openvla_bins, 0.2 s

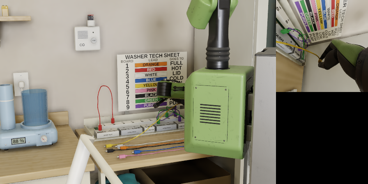R 222 47 1779, 69 54 49, -14 -56 82, 3, tips 13 32 125, 16 55 126, 7 44 66, -10 42 59. Base. Camera 542, -1 -98 -19

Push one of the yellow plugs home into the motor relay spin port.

125 120 133 140 136 154 0 128 128 128 128 128 128 128 128 128 128 128 128 128 128 128
